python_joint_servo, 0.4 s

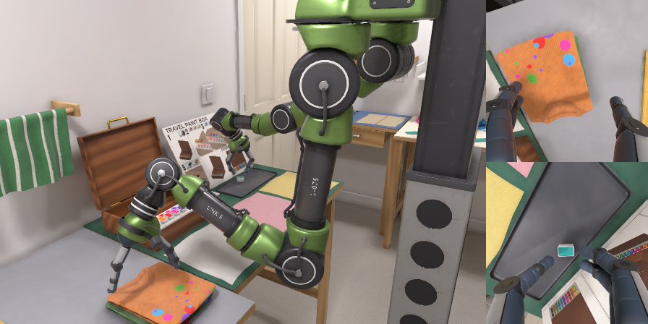R joints 10 51 35 -32 -111 -56, 676 -381 56, 0 0 -100, 75 66 0, 38, tips 0 -28 145, 12 27 147, -12 27 147. L joints 20 -1 127 -29 -97 -141, 417 399 117, 0 0 -100, 34 94 0, 126, tips 0 75 145, 12 -74 147, -12 -74 147. Torso joints 603. Base. Camera -167 873 640, 52 -78 -34, -84 -54 -2
right.servo_j([0.174, 0.898, 0.610, -0.561, -1.930, -0.977])
right.gripper.move(0.038)
right.move_thumb(0.000, -0.028, 0.145)
right.move_index(0.012, 0.027, 0.147)
right.move_middle(-0.012, 0.027, 0.147)
left.servo_j([0.350, -0.018, 2.223, -0.514, -1.690, -2.469])
left.gripper.move(0.126)
left.move_thumb(0.000, 0.075, 0.145)
left.move_index(0.012, -0.074, 0.147)
left.move_middle(-0.012, -0.074, 0.147)
torso.move(0.603)
base.move(0.000, 0.000, 0.000)

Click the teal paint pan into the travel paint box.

right.servo_j([0.174, 0.899, 0.607, -0.560, -1.929, -0.976])
right.move_thumb(0.000, -0.028, 0.146)
right.move_index(0.012, 0.028, 0.147)
left.servo_j([0.350, -0.019, 2.220, -0.513, -1.687, -2.468])
torso.move(0.587)
